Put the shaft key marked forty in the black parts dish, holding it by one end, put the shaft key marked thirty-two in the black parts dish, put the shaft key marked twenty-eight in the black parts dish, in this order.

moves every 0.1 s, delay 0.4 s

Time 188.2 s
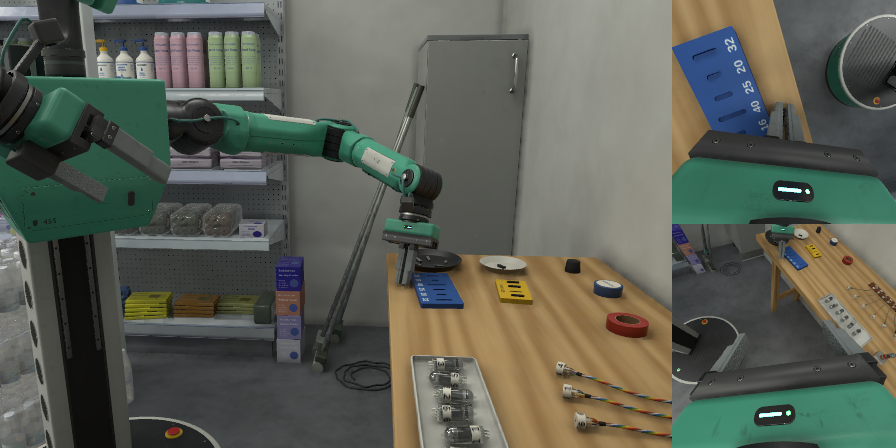C513 R437526399555560558582474450110e333549374 L531596509480592467414500552005e497530607

L499480500
L499486500
hold
hold
hold
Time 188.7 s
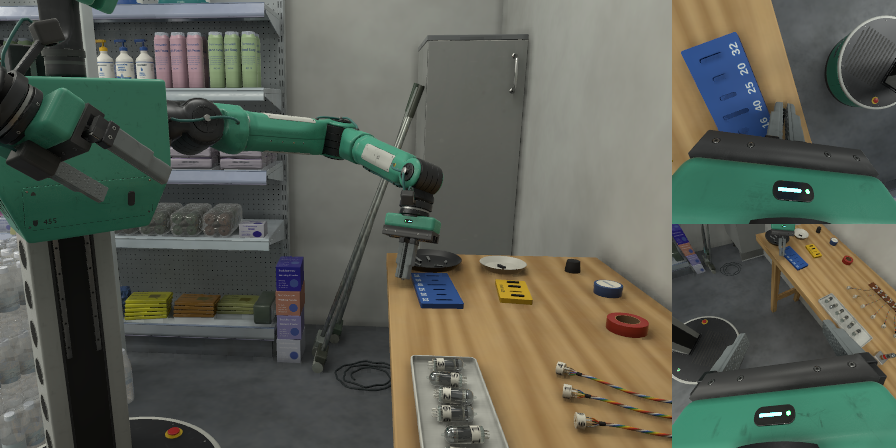C513 R437526399555560558582474450110e333549374 L531592509480592467414500552005e496528607

hold
L504498508500495500500
L509497517500489500500
L513495524500484500500
L515495526500483499500
L516495527500483499500
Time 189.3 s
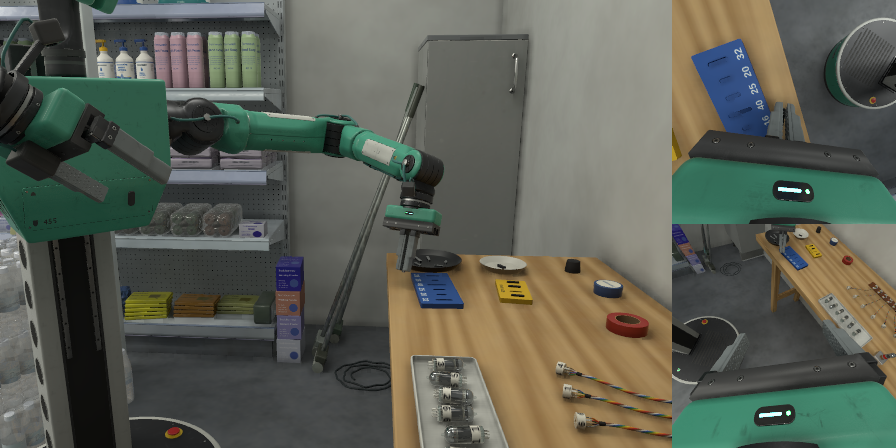C513 R437526399555560558582474450110e333549374 L532589509480592467414500551005e496525608

L516495527500482500500
L516496527500482500500
L516496527500482500500
L515495527500483500500
L515496528500482500500
